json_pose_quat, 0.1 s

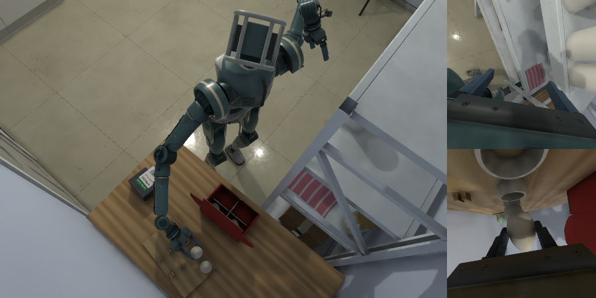R 499 -599 93, 89 27 -38, -30 95 -3, 54. L 155 283 536, 51 19 -84, 84 -31 44, 110. Base. Camera 624 -672 1671, -27 28 -92, 59 81 7
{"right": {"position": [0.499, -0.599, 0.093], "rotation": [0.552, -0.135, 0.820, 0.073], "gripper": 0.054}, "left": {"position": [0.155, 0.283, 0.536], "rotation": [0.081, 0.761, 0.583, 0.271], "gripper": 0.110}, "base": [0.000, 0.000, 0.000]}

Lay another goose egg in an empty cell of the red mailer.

{"right": {"position": [0.513, -0.588, 0.132], "rotation": [0.528, -0.203, 0.822, 0.061], "gripper": 0.049}}
